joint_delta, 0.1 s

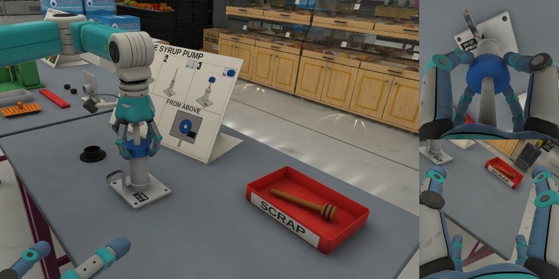R joints 20 51 -20 143 -125 48 -59, 390 -117 184, 53 80 -30, 72 -61 -34, 126, tips 0 -73 123, 72 0 123, 0 72 123, -72 0 123. L joints 62 78 -53 121 -88 92 -154, 388 321 113, -1 0 -100, -85 53 1, 54, tips 0 33 122, 34 0 123, 0 -34 122, -34 0 123. Torso joints 405. Base. Camera 472 -319 453, 11 89 -45, 99 -10 4

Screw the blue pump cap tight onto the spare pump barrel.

L500500500500500500511503t500502500i501500499m500498500r498500500 B500500500
